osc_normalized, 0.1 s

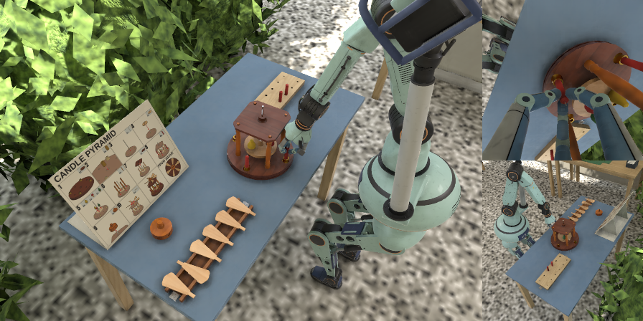R 304 133 90, 27 2 -96, 96 5 27, 9, tips 0 -11 146, 11 7 146, -11 7 146. Base. Camera -79 1065 1186, 34 -55 -76, -84 -54 1

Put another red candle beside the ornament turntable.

[0.000, 0.000, 0.000, 0.000, 0.000, 0.000, 0.81, 0.000, -0.012, 0.001, 0.011, 0.011, 0.001, -0.012, 0.010, 0.002, 0.000, 0.000, 0.000]
